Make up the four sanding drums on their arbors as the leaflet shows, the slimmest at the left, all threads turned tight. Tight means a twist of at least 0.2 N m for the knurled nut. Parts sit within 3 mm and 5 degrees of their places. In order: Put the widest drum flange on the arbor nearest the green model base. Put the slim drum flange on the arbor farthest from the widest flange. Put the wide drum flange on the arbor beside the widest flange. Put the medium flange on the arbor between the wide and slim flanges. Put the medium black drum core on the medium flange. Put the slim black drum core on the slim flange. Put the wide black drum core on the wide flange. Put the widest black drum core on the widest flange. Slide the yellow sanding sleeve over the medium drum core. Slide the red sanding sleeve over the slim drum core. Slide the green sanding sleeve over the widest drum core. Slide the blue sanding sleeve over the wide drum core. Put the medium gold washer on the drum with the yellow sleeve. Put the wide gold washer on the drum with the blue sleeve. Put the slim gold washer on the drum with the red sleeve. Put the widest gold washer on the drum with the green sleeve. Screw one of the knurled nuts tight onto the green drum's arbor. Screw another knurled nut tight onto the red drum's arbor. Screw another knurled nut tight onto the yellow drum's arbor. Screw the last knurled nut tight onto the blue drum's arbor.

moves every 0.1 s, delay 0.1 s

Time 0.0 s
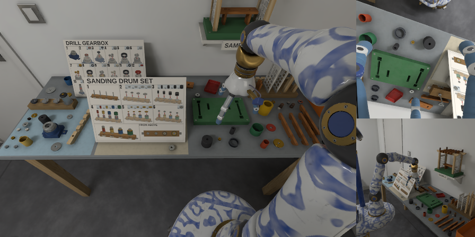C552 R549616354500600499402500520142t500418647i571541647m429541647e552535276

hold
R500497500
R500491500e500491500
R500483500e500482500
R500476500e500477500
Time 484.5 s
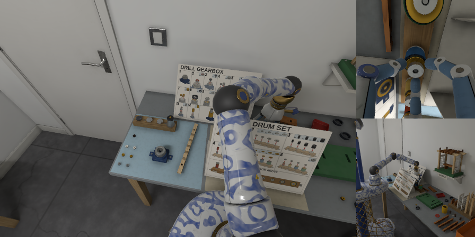C552 R605670374500600501461501408035t500475646i522513647m478512646e538586332

R500500500499439500500
R501499500500439500500e507488495
R501499500500439500500
R499499500500439500500
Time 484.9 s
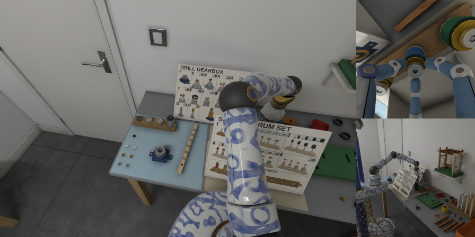C552 R605670374500600500547500412035t500475646i522513647m478512646e542581330

R500500500500439499500
R500500500500439499500e509489494
R500499500499439500500
R500499500499439500500
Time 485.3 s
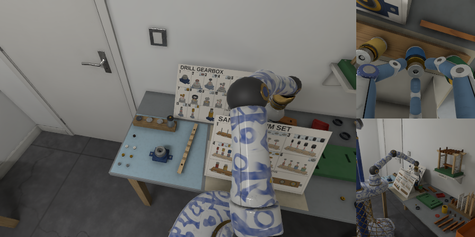C552 R605670374500600500598500481035t500475646i522513647m478513646e546575327

R501499499500440500500
R501499499500439500500e512489493
R500499500499440500500
R500500500499440499500
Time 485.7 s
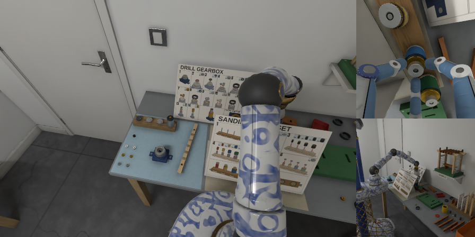C552 R605670374500600500577500564035t500475646i522513647m478512646e551571325

R501500500500439500500
R500500500499439500500e513493493
R500499501499439500500
R500500500499440500500
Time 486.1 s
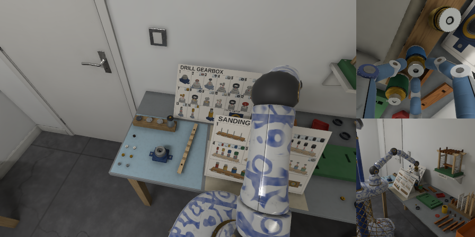C552 R605670374500600500499500600035t500475646i522513647m478512646e557567321

R501499500500439500500
R501499500500439500500e513494492
R500500500500440499500
R500500500500440499500
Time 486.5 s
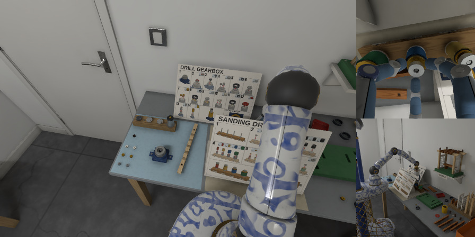C552 R605670374500600501421500562035t500475646i522513647m478512646e563565318

R500500499499444500500
R500499499499464500500
R500499500500486500500
hold
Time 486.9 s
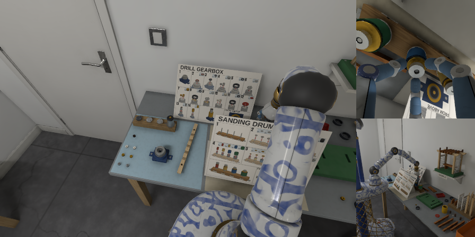C552 R605670374500600500401500511035t500475646i522513647m478512646e568564316

hold
Rt500502500i498498500m502499500
Rt500505500i496497500m503498500
Ri496497500m503498500
Rt500505500i495498500m504498500
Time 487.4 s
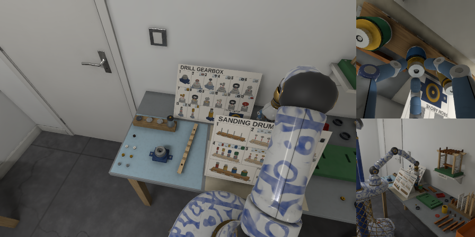C552 R605670374500600500401500512029t500478646i520511647m480511646e568564316

Rt500505500i495498500
R500500500i499500499m504498500
Rt500504498i494496497m505497498
Rt500512494i482490490m516491491
Rt500516492i478487487m520488488
Rt500515492
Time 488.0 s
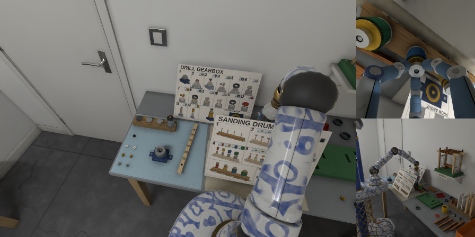C552 R605670374500600500401500512021t500483646i517509646m483509646e568564316

R500499500500504500500m519490489
R500500500500525500500
R500500500500547500500i479489488e486503507
R499499500501558500500t500515492i477489487m520488488
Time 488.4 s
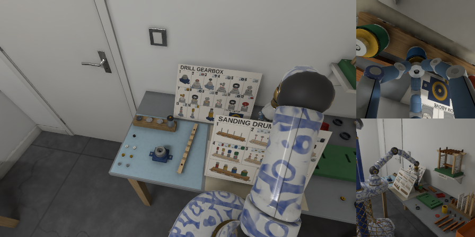C552 R605670374500600500411500545021t500483646i517509646m484510646e565564317

R499500500501560500500t500517491i474487485m522487486
R500500500501561501500t500520489i472486482m525486484
R500499501500561501500t500521488i471486480m526485482e484508509
R500499501500561500500
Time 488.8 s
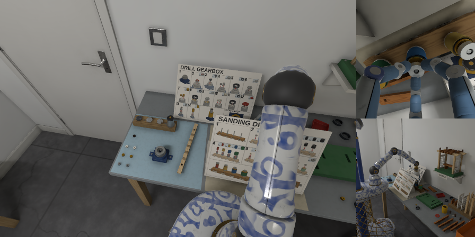C552 R605670374500600500479500598020t500483646i517508646m485509645e559566321

R500500501500560500500
R500499501501561500500
R500499501501561500500e484509508
R500500501501561500500
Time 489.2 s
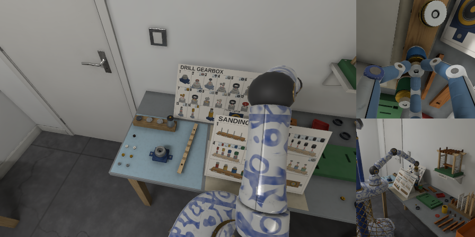C552 R605670374500600500563500578020t500483646i517508646m484509645e553570324

R500500501501561500500
R501499501501561500500
R501500500500561500500e486512508
R501500500500560500500i471487481
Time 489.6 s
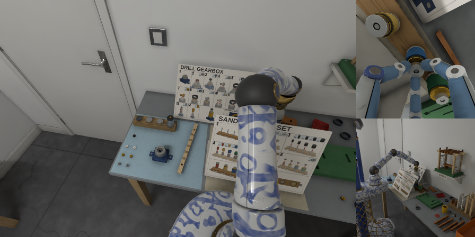C552 R605670374500600500600500500020t500483646i517508646m484509645e547574327

R501500500500560500500
R501500500501562500500
R501500500501562500500e488513506
R501500499500562500500
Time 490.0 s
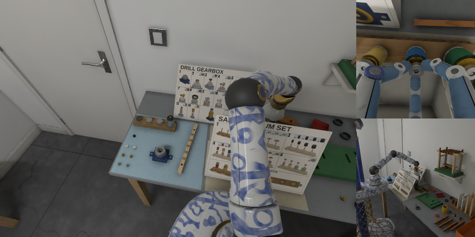C552 R605670374500600501563501422020t500483646i517509646m484509645e543579330

R500500499500560500500
R500500499500561500500e490513505
R500500499500560500500
R500500499500562500500
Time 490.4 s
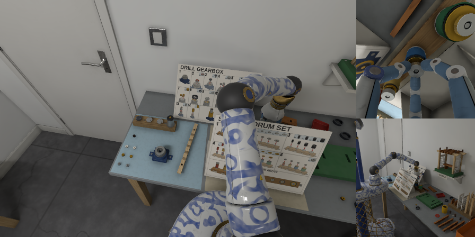C552 R605670374500600500480501402020t500483646i517509646m484509645e539585332

R500500499500557500500e493512504
R499500498500536500500
R499500499500513500500
hold
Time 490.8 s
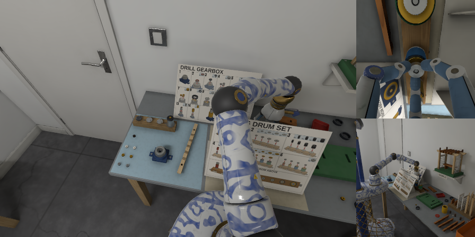C552 R605670374501600501432501427020t500483646i517509646m484509645e537588333

hold
Rt500516492i477490487m520489488
Rt500506498i492496497m507496497
Rt500499500i501500500m499500500
Rt500499500i501501500m499501500
Rt500499499i501501499m499501499
Rt500499499i501502499m498501499
Rt500497499i503502500m497502500
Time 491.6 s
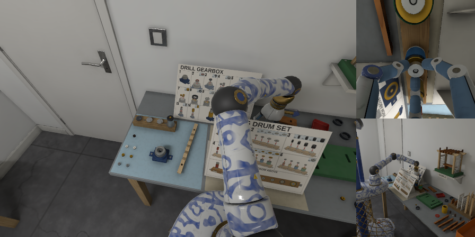C552 R605670374500600500432501427026t500479646i519509646m482510645e537588333

hold
R500500499500496500500t500498500i502501500m499501501
R500499500500476500500t500498501m499501501
R500499500500453500500i500501500m499501501e505491497
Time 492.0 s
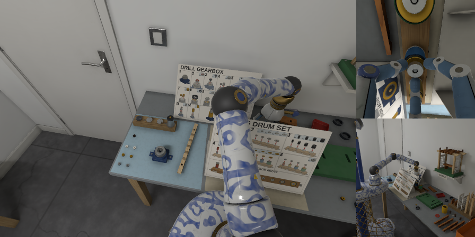C552 R605670374500600500443501418032t500477646i522511646m479511646e538587333

R501499500500442500500t500498501
R500500500499439500500m499501500
R500499500500439499500m499501500e507487495
R500499500500439500500i501501500
